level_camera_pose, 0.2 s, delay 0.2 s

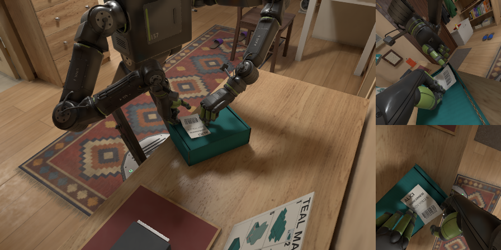R -29 640 786, 67 57 48, -48 82 -30, 22, tips 15 24 124, 14 79 124, 7 44 74, -10 42 65, -21 38 59. L 49 666 765, -20 97 -11, 86 23 46, 0, tips 16 -46 121, 25 -51 126, 5 -46 123, -10 -42 58, -22 -41 53. Base. Camera 752, -2 67 75, 100 3 0
R493660446567557548452582470022t500500500i500500500m500500500r500500500l500500500 L512667441480597489586523546000t500500500i500500500m500500500r500500500l500500500 B500500500

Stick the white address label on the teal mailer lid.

R475649440560557556456582464018i501491502r500498501 Lt503474487i495516493m499510494r500499500l500499499
